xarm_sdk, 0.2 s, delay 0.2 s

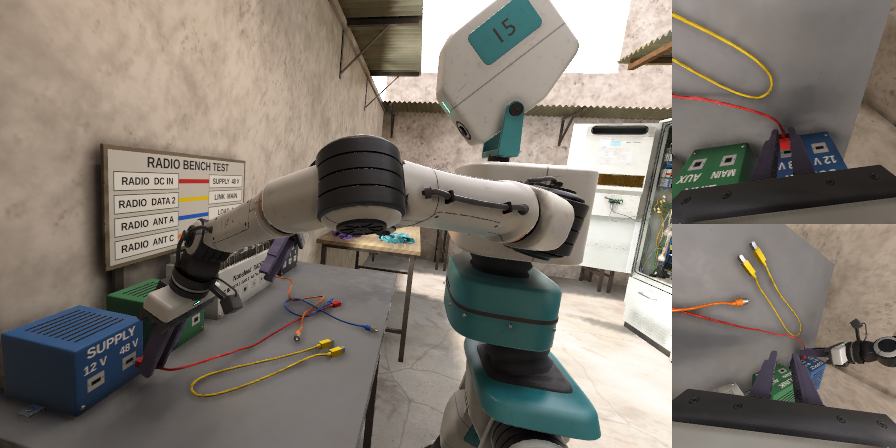R 550 64 158, 14 70 -70, 0 71 71, 26. L 646 316 46, 42 0 -91, 0 100 0, 18. Base. Camera 229 774 397, 23 -96 -14, -97 -24 8
right.set_servo_cartesian([550.5, 64.1, 157.5, 134.7, 5.6, 174.4])
right.set_gripper_position(172)
left.set_servo_cartesian([645.6, 316.1, 45.9, 179.9, 24.9, -180.0])
left.set_gripper_position(118)
base.move(0.0, 0.0, 0.0)

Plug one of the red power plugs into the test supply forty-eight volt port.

right.set_servo_cartesian([550.6, 64.1, 157.0, 134.7, 5.6, 174.3])
left.set_servo_cartesian([643.5, 315.6, 45.6, 180.0, 24.8, -180.0])
left.set_gripper_position(0)
base.move(-0.4, 0.0, 0.0)
